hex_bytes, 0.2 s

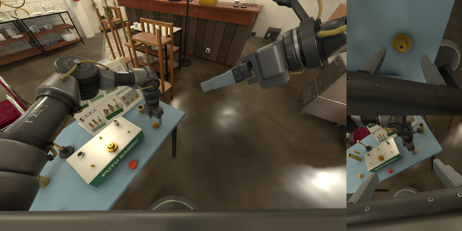R 115 167 256, -58 68 44, 71 16 69, 110. L -108 577 455, 0 100 0, 73 0 -68, 70. Base. Camera 647, 0 76 65, 100 0 0

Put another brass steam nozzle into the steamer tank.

8008008008008008000008027FC8C97EF7EA7515CF800800800
